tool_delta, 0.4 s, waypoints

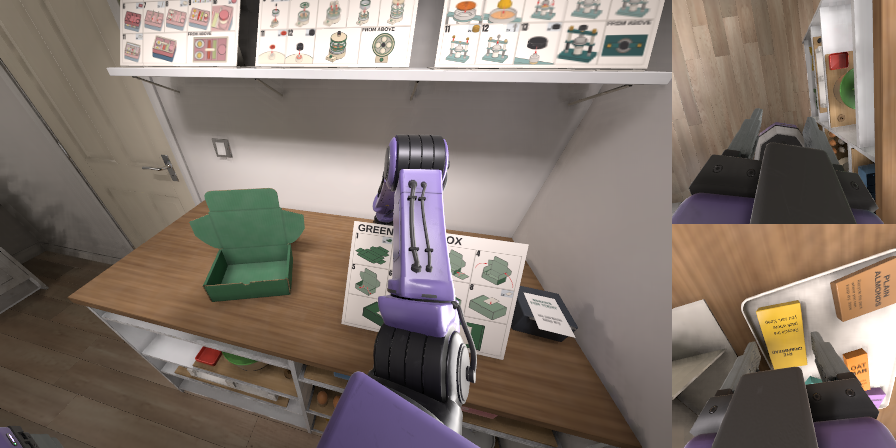R 163 574 612, 1 100 0, 30 0 95, 74. L -429 453 40, -29 94 18, 52 0 85, 60. Base. Head -59 36. Camera 618, 0 59 81, 100 0 0

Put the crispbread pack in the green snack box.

R499501516500500499500 L500500499 B500500500
